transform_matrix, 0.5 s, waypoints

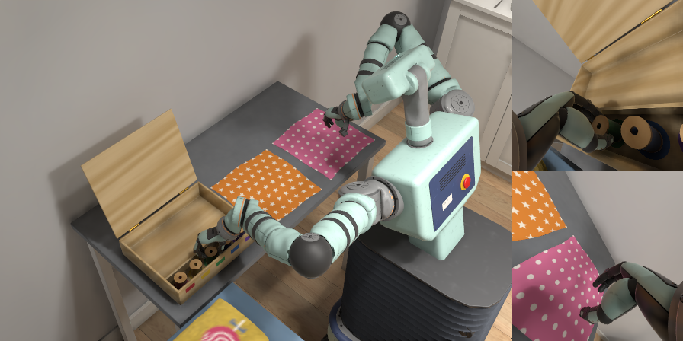R 420 -72 108, -2 -26 -97, 100 -7 0, 38, tips 13 14 104, 17 64 105, 3 65 105. L 411 509 49, -1 3 -100, -72 -69 -1, 27, tips 13 -18 104, 17 -57 105, 3 -56 106. Base. Camera -302 1094 1332, 47 -51 -72, -74 -67 -1
right matrix: 0.069 0.997 -0.020 0.420 0.963 -0.072 -0.261 -0.072 -0.262 -0.002 -0.965 0.108; gripper: 0.038; thumb: 0.013 0.014 0.104; index: 0.017 0.064 0.105; middle: 0.003 0.065 0.105
left matrix: 0.694 -0.720 -0.006 0.411 -0.719 -0.694 0.025 0.509 -0.023 -0.013 -1.000 0.049; gripper: 0.027; thumb: 0.013 -0.018 0.104; index: 0.017 -0.057 0.105; middle: 0.003 -0.056 0.106
base: 0.000 0.000 0.000

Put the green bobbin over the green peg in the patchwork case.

right matrix: 0.054 0.998 -0.012 0.471 0.982 -0.056 -0.182 -0.110 -0.183 -0.002 -0.983 0.094
left matrix: 0.694 -0.719 -0.007 0.413 -0.719 -0.694 0.024 0.511 -0.022 -0.012 -1.000 0.057; gripper: 0.031; thumb: 0.013 -0.015 0.105; index: 0.018 -0.059 0.105; middle: 0.003 -0.058 0.105
